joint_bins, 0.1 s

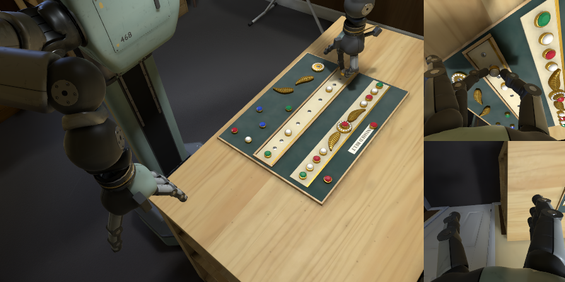R joints -39 136 40 106 -71 30 51, 510 -326 264, 0 0 -100, 0 100 0, 126, tips 0 -75 145, 23 74 147, 0 74 147, -23 74 147. L joints 103 65 -121 93 -71 4 -98, 499 464 61, 0 1 -100, 82 -57 0, 19, tips 0 20 145, 23 -95 136, 0 -17 146, -23 -97 134. Torso joints 724. Base. Camera 849 -377 822, -51 36 -78, 71 69 -15

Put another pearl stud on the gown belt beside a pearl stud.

128 128 128 128 128 128 128 255 128 128 128 128 128 128 128 128 128 128 128 128 128 129 128 131 128 126 134 33 128 128 128 128 128 128 128 128 128 128 128 128 128 128 128 128
